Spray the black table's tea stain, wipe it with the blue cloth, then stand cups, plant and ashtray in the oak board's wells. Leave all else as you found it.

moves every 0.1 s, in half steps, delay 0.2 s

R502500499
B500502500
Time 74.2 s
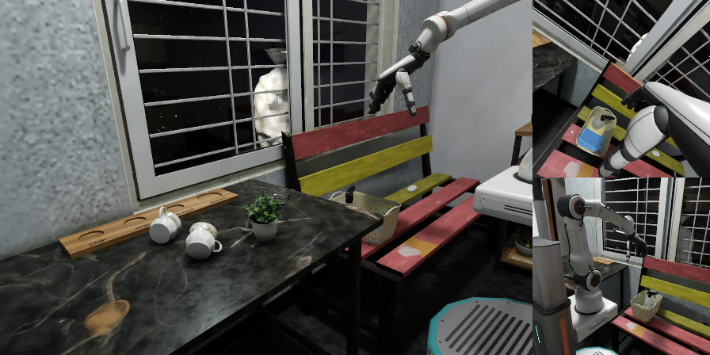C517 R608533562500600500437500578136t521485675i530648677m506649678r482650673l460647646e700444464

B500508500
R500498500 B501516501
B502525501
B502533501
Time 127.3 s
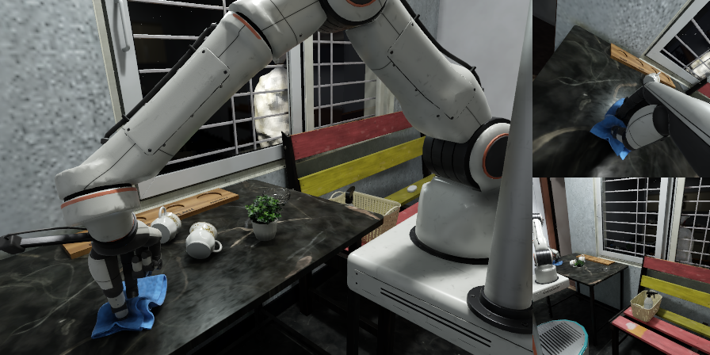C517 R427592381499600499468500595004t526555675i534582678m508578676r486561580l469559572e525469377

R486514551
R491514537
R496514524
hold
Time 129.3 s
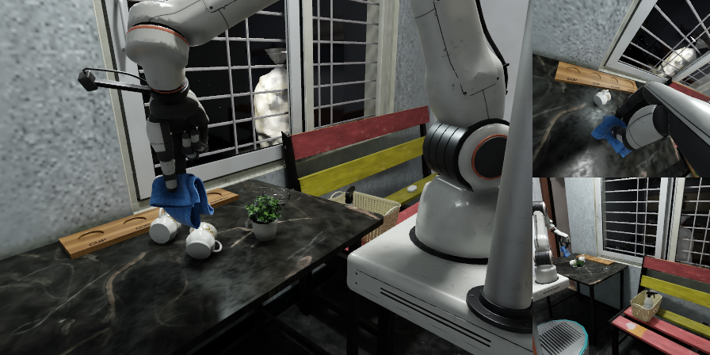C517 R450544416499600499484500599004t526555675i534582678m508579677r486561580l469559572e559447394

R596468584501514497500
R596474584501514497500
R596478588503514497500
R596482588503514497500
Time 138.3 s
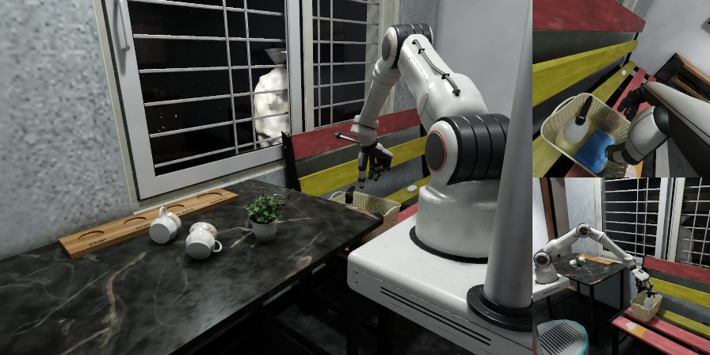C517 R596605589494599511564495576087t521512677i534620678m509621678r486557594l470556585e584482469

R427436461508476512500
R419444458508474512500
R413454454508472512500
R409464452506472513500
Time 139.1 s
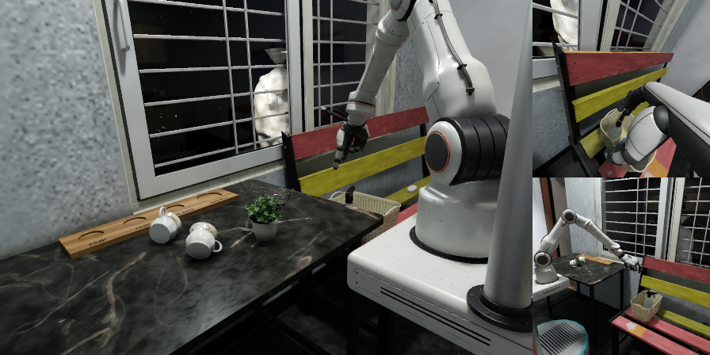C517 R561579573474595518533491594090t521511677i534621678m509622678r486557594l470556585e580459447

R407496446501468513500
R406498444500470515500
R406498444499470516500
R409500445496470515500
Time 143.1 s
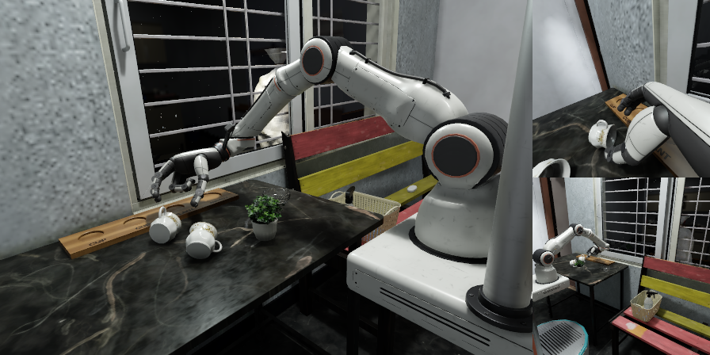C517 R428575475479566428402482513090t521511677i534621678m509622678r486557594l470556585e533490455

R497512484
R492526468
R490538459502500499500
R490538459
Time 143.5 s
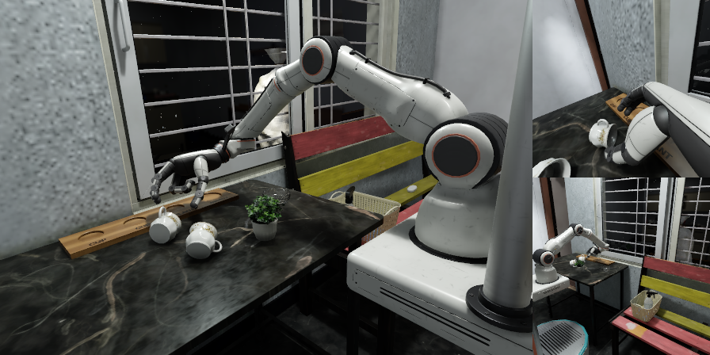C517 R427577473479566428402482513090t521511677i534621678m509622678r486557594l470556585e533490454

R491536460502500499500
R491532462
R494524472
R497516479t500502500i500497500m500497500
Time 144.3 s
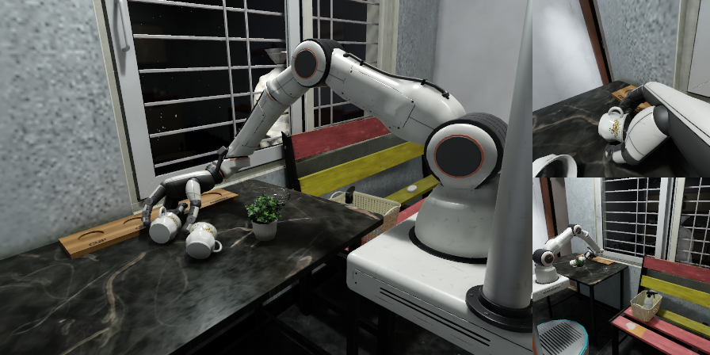C517 R423590460479567428402483513081t522515677i534617678m509617678r486557594l470556585e528491450

Rt500501500i500499500m500499500
Rt500505500i500497500m500497500r500500498l500500498
Rt500503500i500495500m500495500r499500500l500499500
Rt500508500i500490500m500490500r500500501l500500501
Rt500511500i500488500m500488500r500500501l500500501
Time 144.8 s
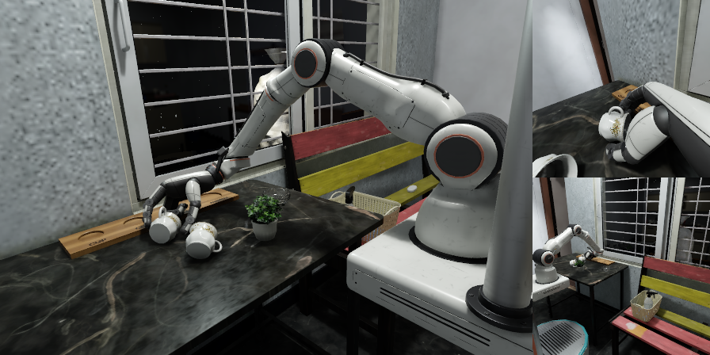C517 R423590460479567428402483513073t522519677i534613678m509613678r486557593l470556584e528491450

Rt500511500i500498500m500488500
R502498499t500498500i500503500m500494500
Rt500504499i500495499m500499499
Rt500511498i499492499m500496498r500501496l501501497
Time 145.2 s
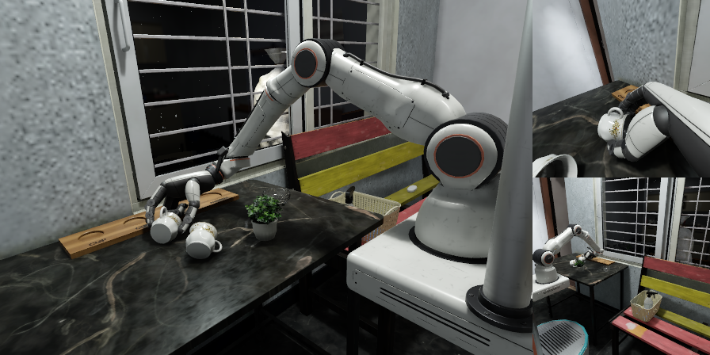C517 R423590460479567428402483513058t522525677i534607678m509602679r486557594l470555585e528491450

Rt500517497i499490499m500495498r500500496l501501496
Rm500494498r500500496l501501496
Rt501516498i499490499m500492498r500500496l501501496
Rr500500496
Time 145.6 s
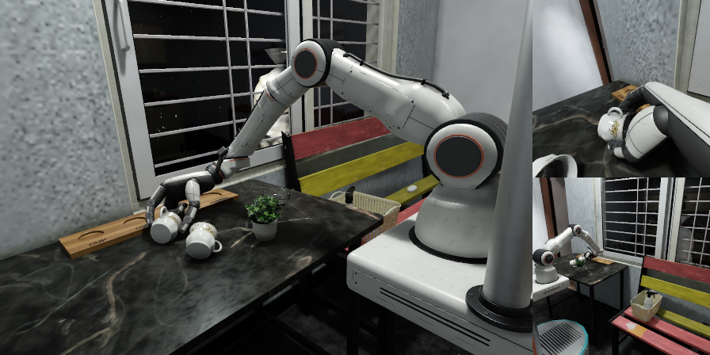C517 R423590460479567428402483513056t522526677i534605678m509601678r486557591l470556582e528491450

Rr500501496l500501497
R502498499t501516497r500501496l500501497
hold
R502488499m499494498r499501496l500501497
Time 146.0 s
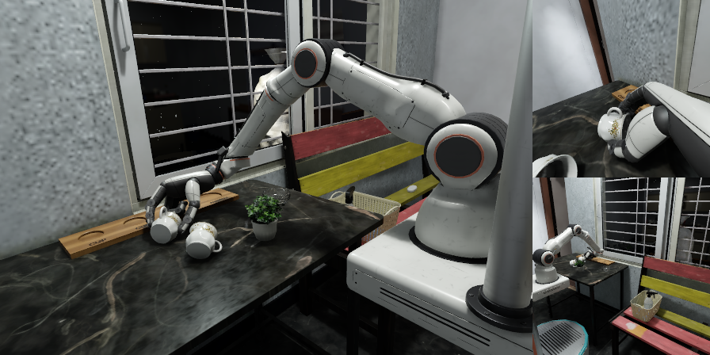C517 R423590460479567428402483513056t521526677i534605679m509601678r486557586l470557578e528491450

R502472499
R500456500503498503500r499501497l500501497
R497450503508496503500r500502498
R494456505514492502500
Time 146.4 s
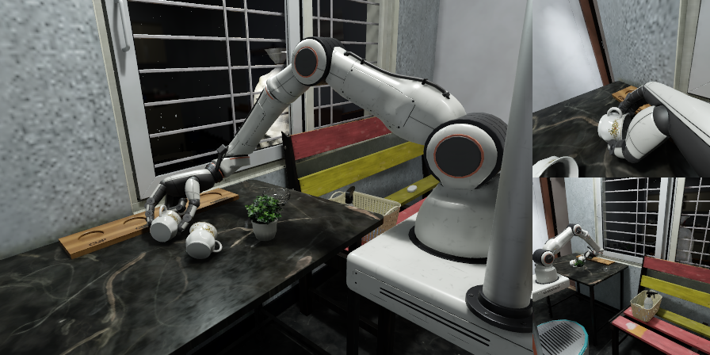C517 R423587460479567428402483513056t521526676i533605679m508601678r486558581l469559574e528490450

R488464508520490506500
R484474508526488508500
R482482508530488508500
R480488509531488510500
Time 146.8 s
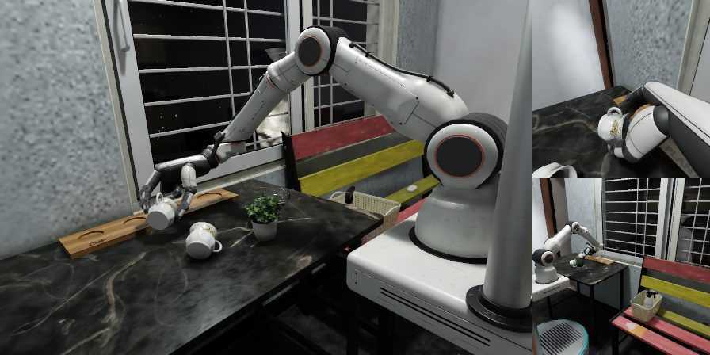C517 R421579461480573435402479505056t521526676i533605679m508601678r486560579l469560572e530485447

R479488512533486509500
R479490512533486509500
R480488509533488509500
R480490509533488509500
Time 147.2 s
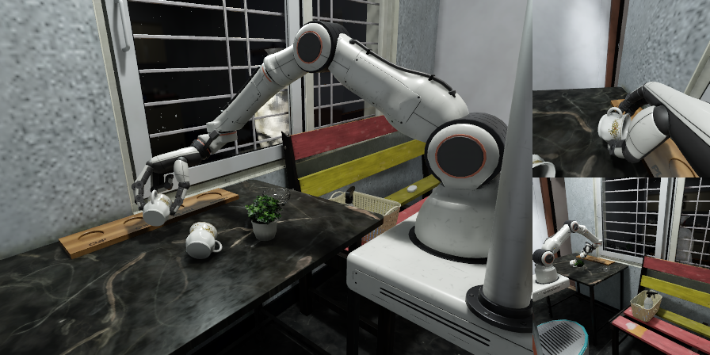C517 R416577465481587454405473488056t521525676i533605679m508601678r486560579l469560572e528483444

R480488509533486509500
R482492508533486509500
R480490509533486509500
R481490511531488510500
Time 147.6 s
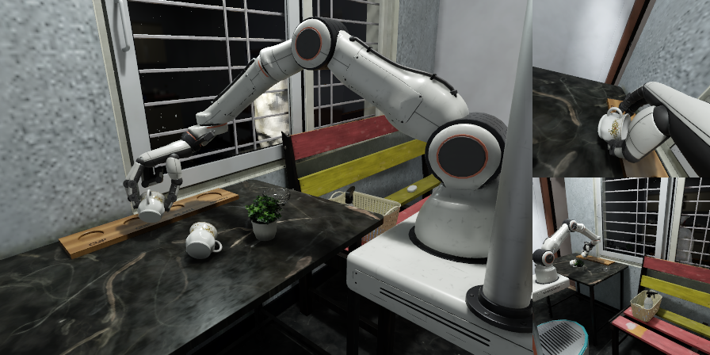C517 R412576468479594472408471473056t521525676i533605679m508601678r486560579l469560572e528482442

R481490511533486509500
R482492508533486509500
R482492508533486509500
R482494508533488509500
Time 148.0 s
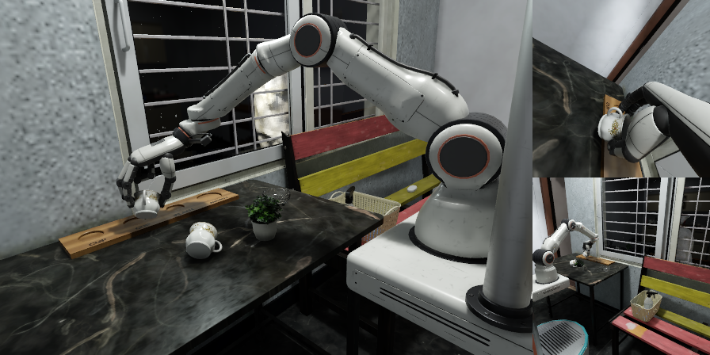C517 R407575471474596493414474457056t521525676i533605679m508601678r486560579l469560572e527480439

R482494508533486509500
R483492510533486509500
R483492510533486509500
R482494508532488507500
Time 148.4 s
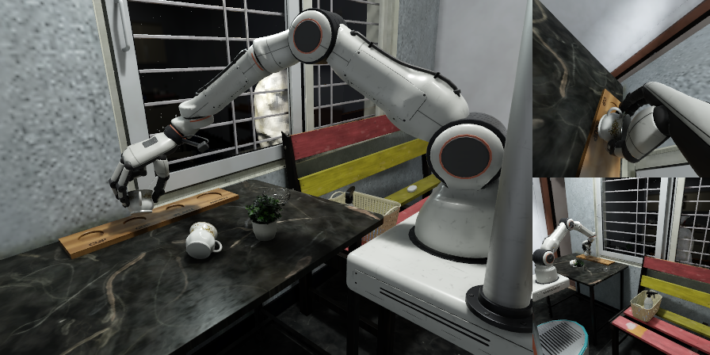C517 R401574475467593517422482441056t521526676i533605679m508601678r486560579l469560572e526479435

R483494510532488507500
R483496510531486510500
R484500509528488509500
R487510506525490506500
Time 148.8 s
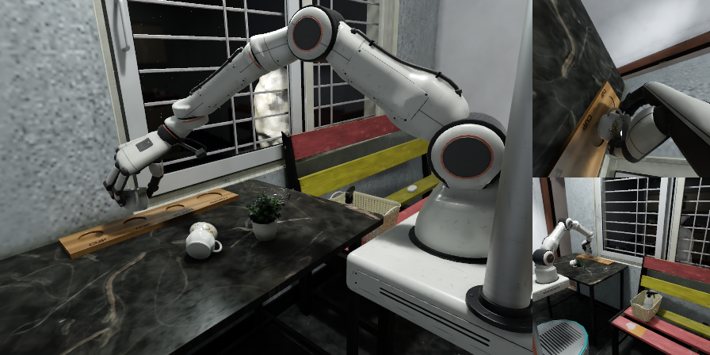C517 R396572478459584535429494430056t521526676i533605679m508601678r486560579l469560572e525478433

R491520504520492504500
R495526504512496503500
R499526503505498502500
R502520499
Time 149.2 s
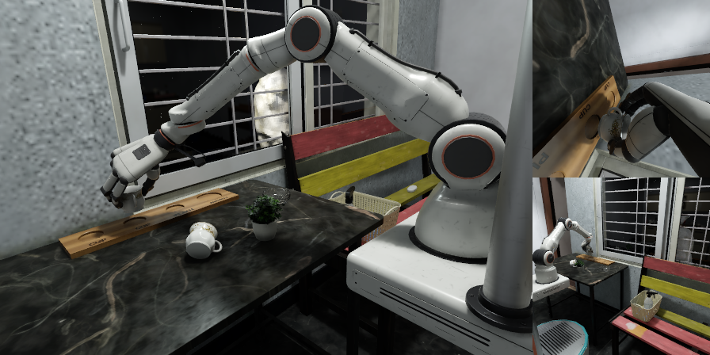C517 R392576480452575545434504425056t521526676i533605679m508601678r486560579l469560572e523479432

R504512498
R502502499
hold
hold
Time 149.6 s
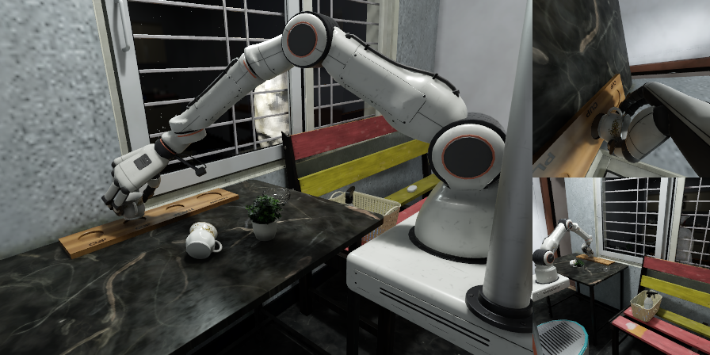C517 R392580480452574546434504425056t521526676i533605679m508601678r486560579l469560572e522481433

hold
Rt502516498i499490498r499501500
R503500501
R503504503
R504508505499500503500
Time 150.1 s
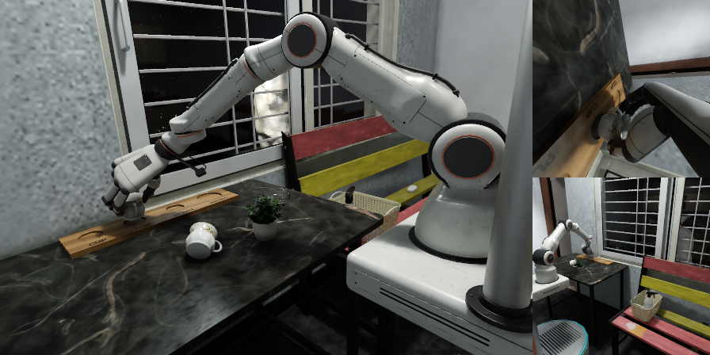C517 R392580480452574546434504425056t522525677i533605678m508600678r486560580l469560572e522481433

R503508505
R503508503
R503508501
R502508499
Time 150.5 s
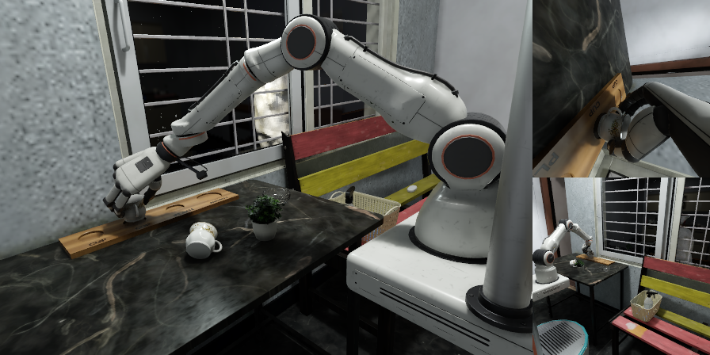C517 R392582481451574546434503425056t522525677i533604678m508600678r485561580l469560572e522482433

R502506499
R502504499
R503506501
R503506501
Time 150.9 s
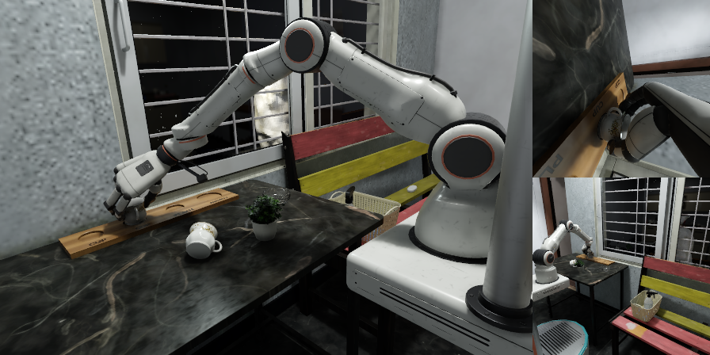C517 R392585481451574546434503425056t522525677i533604678m508600678r485561580l469560572e521483434

R503504501
R504504498
hold
R502496499
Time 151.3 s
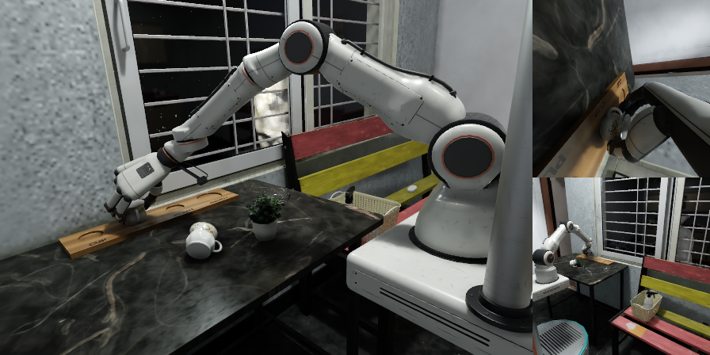C517 R392586482451574546434503425056t522525677i533604678m508600678r485561580l469560572e521484434

hold
hold
hold
R504498498
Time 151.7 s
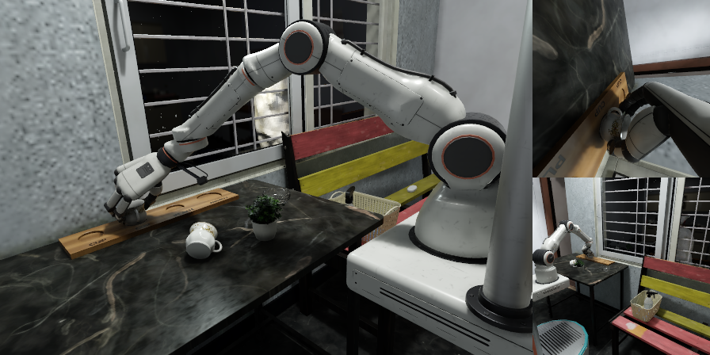C517 R392586482451574546434503425056t522525677i533604678m508600678r485561580l469560572e521484434

hold
Rt501514498i500492498m500496499
Rt500506500i500496500m500498500
Rt500499500i500501500m500501500
Rt500499500
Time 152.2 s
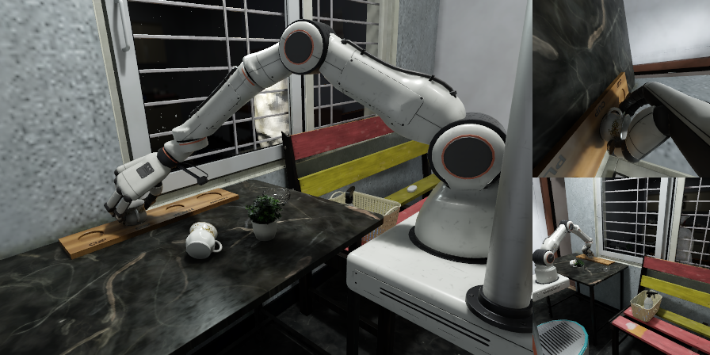C517 R392586481451574546434503425056t521525677i533604678m508600678r485561580l469560572e521484434

Rt500499500i500502500m500502500
Rt500499500i500502500m500502500
Rt500496500i500505500m500505500r500500501l500500501
Rt500492500i500509500m500513500r501497504l500499502
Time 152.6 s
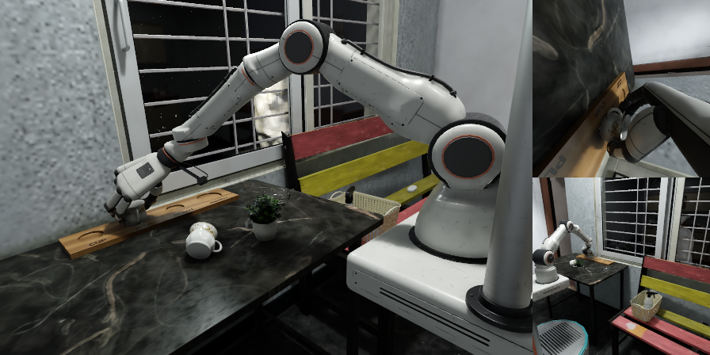C517 R392586481451574546434503425060t521522677i533606678m508602678r485561580l469560572e521484434

Ri500509500m500513500r500497509l501497507
Rt500497500r500500507l501498504
Rr500499504l501498507
Rr500500503l501499506
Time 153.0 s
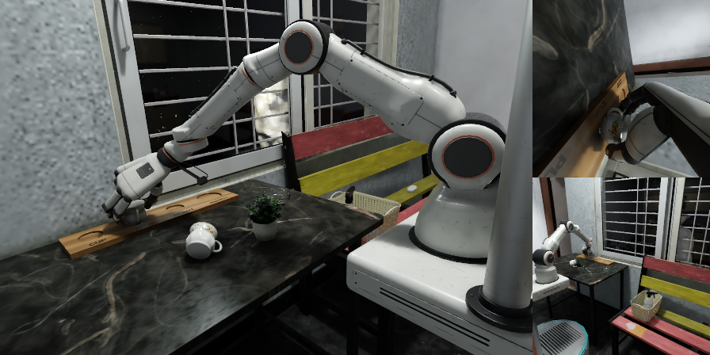C517 R392586481451574546434503425079t521515677i534616678m508615678r486558586l469557577e521484434

Rm501501500r500500503
Rr500500503
Rr500500503l500500501
hold
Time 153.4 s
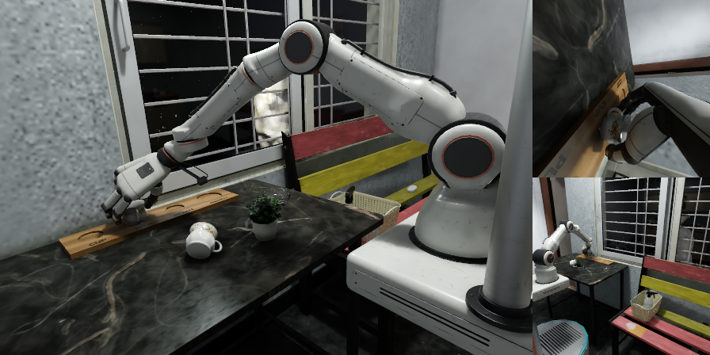C517 R392586481451574546434503425080t521515677i534617678m509617678r486558591l470556584e521484434

Rr500500502
hold
R512486492498500501500
R521470484
R529460478497502499500
R534460473492506497500t500498500i500502500m500502500
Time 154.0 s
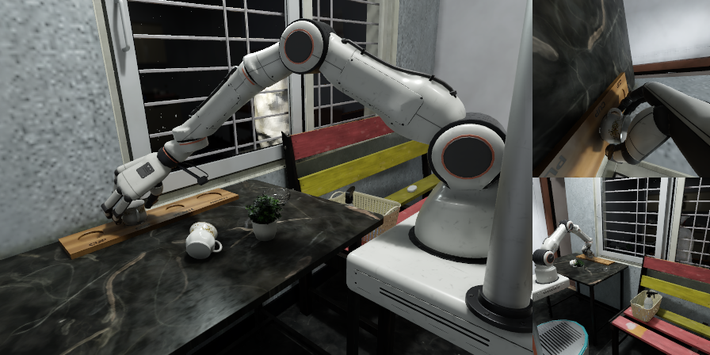C517 R393585481451574545434503425081t521515677i534617678m509617678r486558594l469556584e521483434

R538466473486508493500t500496500i500505500m500504500
R543470474481510491500
R545478477476514491500
R544486482473516488500
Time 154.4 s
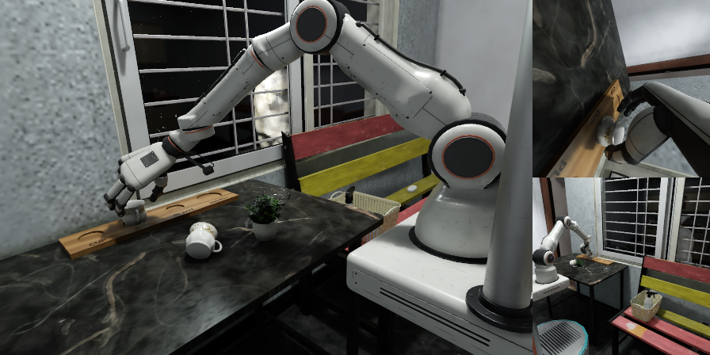C517 R399577475454578543432500427084t521514677i534619678m509619678r486558594l469556584e527474430

R544490482470518487500
R543490483468518488500
R543492483470518487500
R542494485470518487500
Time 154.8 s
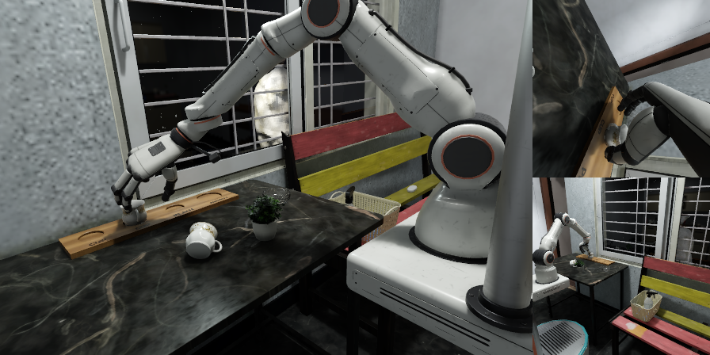C517 R409575470464588531423491436088t521512677i534622678m509621678r486558594l469556584e532468428

R543494484469518486500
R543492484470518487500
R542492485470518487500
R543494484470518487500
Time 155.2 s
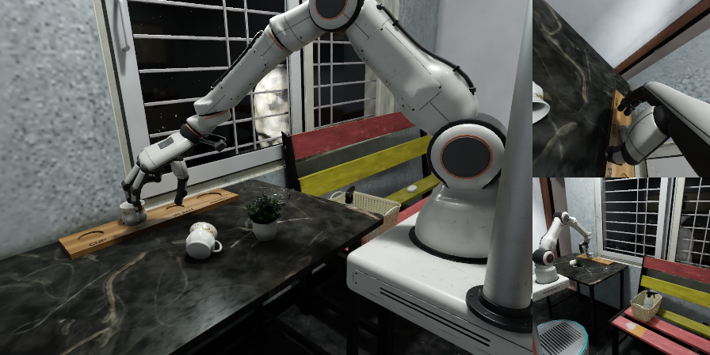C517 R419574466476596514414486451088t521512677i534622678m509621678r486558594l469556584e536465429

R543494484468518488500
R543496484468518488500
R542496487470516487500
R543496484470516487500
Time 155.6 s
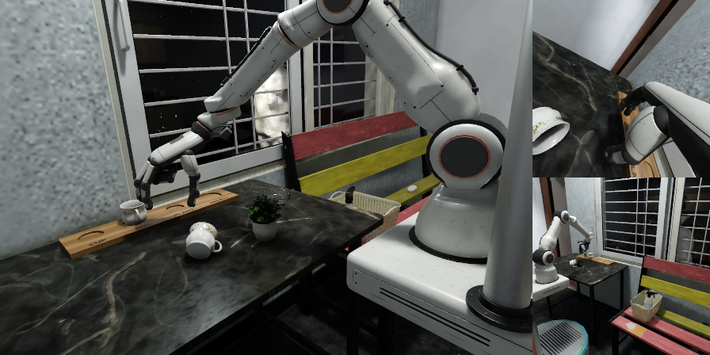C517 R429573461485599493407484467088t521512677i534622678m509621678r486558594l469556584e540463429

R543496484470518487500
R543496484470518487500
R545498484470518487500
R546498485470518487500
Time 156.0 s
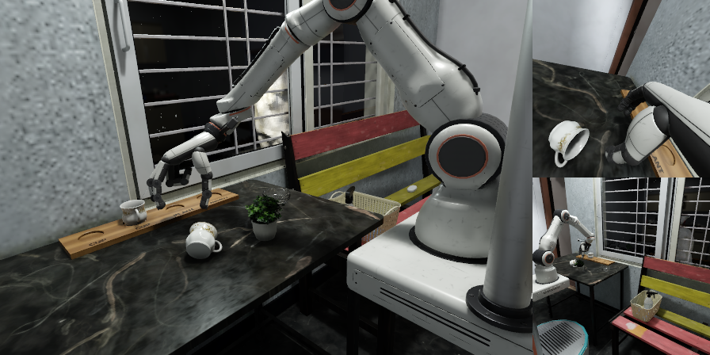C517 R439572456493595470402488486088t521512677i534622678m509621678r486558594l469556584e544461430

R542496485473516488500
R536496488475514489500
R530498488479510492500
R523498492484508494500
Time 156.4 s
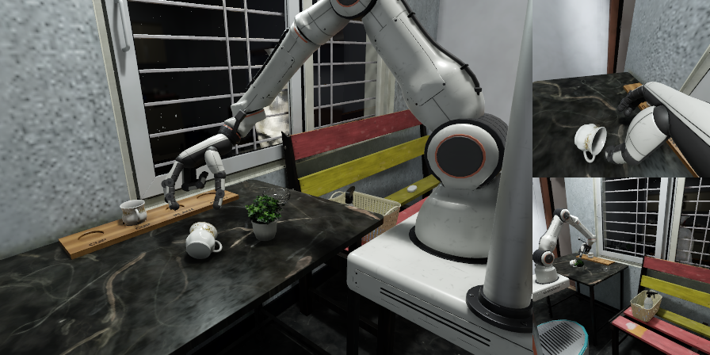C517 R448572453495588452400494500088t521512677i534622678m509621678r486558594l469556584e547460431

R515498493491504495500
R509498496494502496500
hold
R503498501500500500500
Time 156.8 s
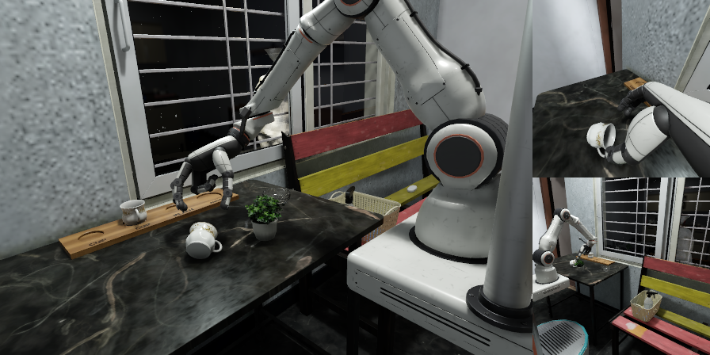C517 R453571450496581442400500507088t521512677i534622678m509621678r486558594l469556584e548460432

hold
hold
R500516487
R499534474
R497544466
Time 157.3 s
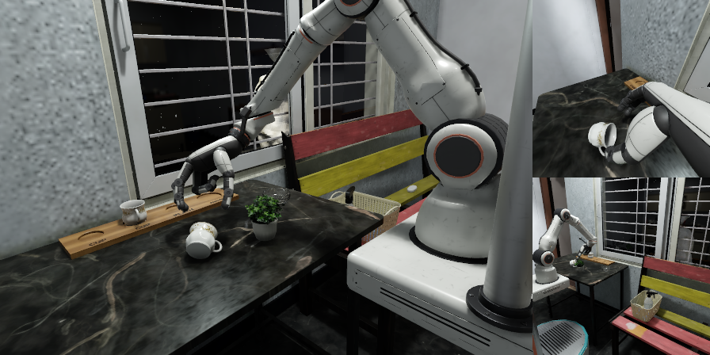C517 R453571450496581441400500507088t521512677i534622678m509621678r486558594l469556584e548460432

R499546465503500501500
R500544467
R500538471
R503530477
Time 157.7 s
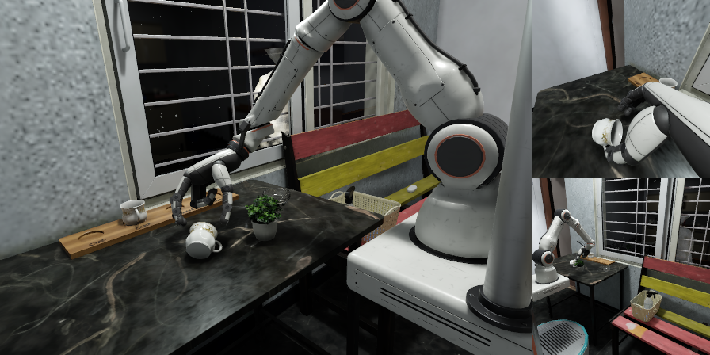C517 R452582442496582442400500507089t521512677i534622678m509621678r486558594l469556584e544462432

R502522481t500502500i500498500m500497500
R501512488t500505500i500496500m500495500
R500506496i500496500m500495500
R502500499t500504500i500495500m500496500
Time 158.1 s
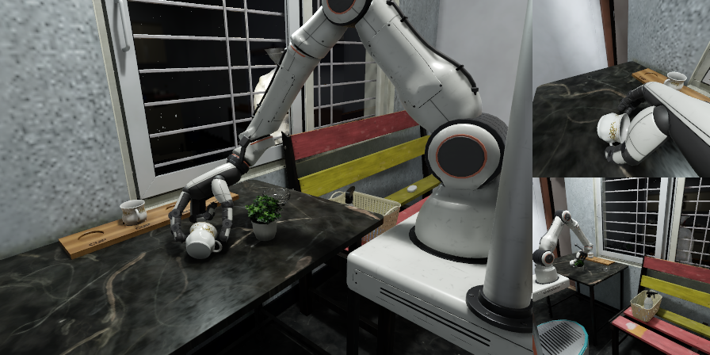C517 R452588438496582442400500507086t521513677i534621678m509620678r486558594l469556584e542463432

Rt500500499i500499500m500499500l501500500
Rt500505500i500498500m500497500r500500498l501500499
R502498499t500503500i500496500m500495500r500499500l501500500
Rt500508500i500490500m500490500
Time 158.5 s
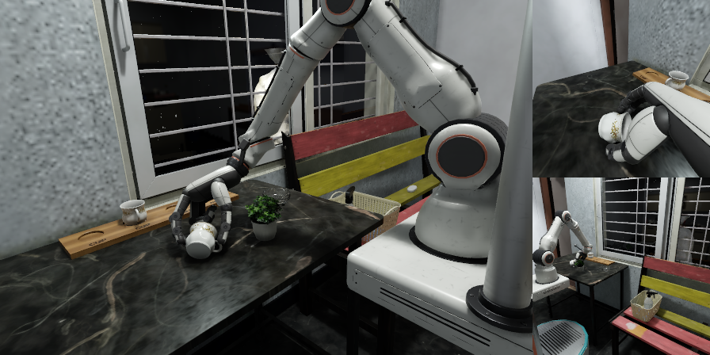C517 R452589438496582442400500507078t521517677i534616678m509615678r486558594l469556584e542463432

Rt500511500i500488500m500488500r500500501
Rt500511500i500488500m500488500
Rt500498500i500499500m500495500
Rt500502499i500497499m500499499
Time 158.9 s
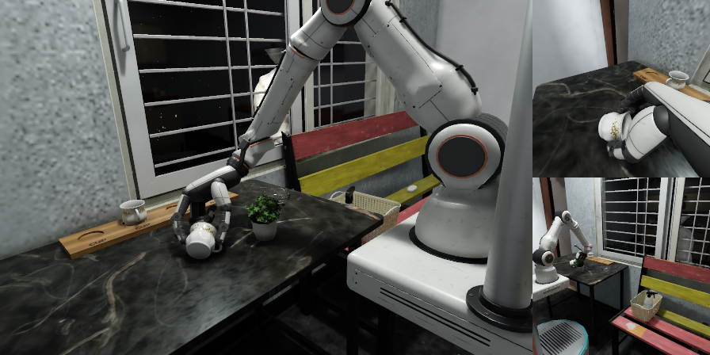C517 R452589437496582442400500507058t521525677i534607679m509603678r486557594l470556584e542463432

Rt501510499i499496499m499498499r500500497l500500498
Rt501516498i499493499m499496499r500500496l500500496
Rt501517498i499492499m500494499r500500496l501500496
Rt501517497i499490498m500493498r500500496l501501496
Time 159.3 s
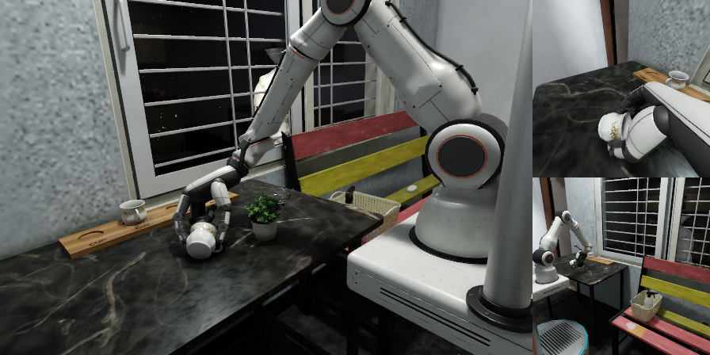C517 R452589438496582442400500507057t521525677i534606678m509601678r486557592l470556583e542463432

Rr500500496l501501497
Rm500493498r500501496l500501497
Rr500501496l500501497
hold
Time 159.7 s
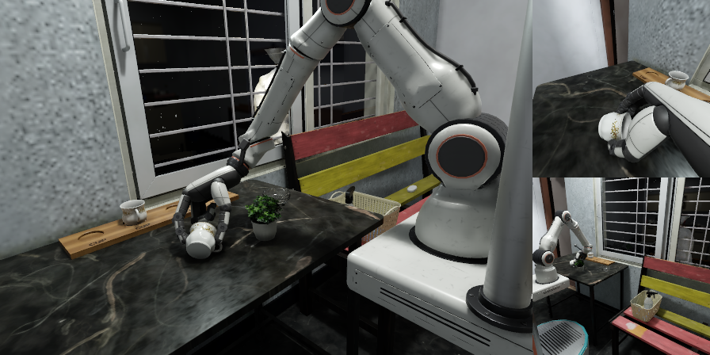C517 R452589438496582442400500507056t521526677i533605678m509601678r486557586l470557578e542463432

R502494499r499501496l500501497
R502480499
R500462500501498502500
R493450503505496502500r500502498l500501498
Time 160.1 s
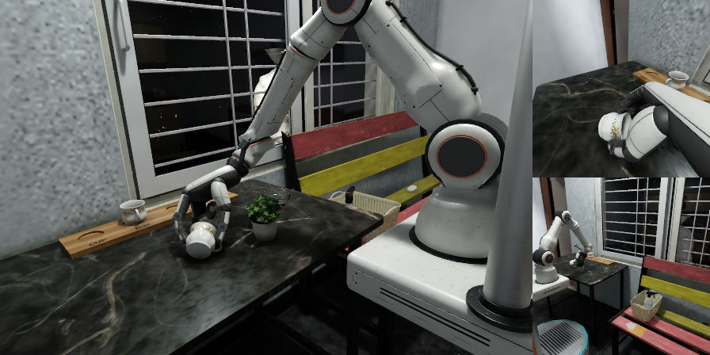C517 R452588437496582442400500507056t521526677i533605678m509601678r486558582l470558574e542463432

R482452504511494504500
R466462507516488506500
R451470509521484508500r499502499
R441480512525482511500
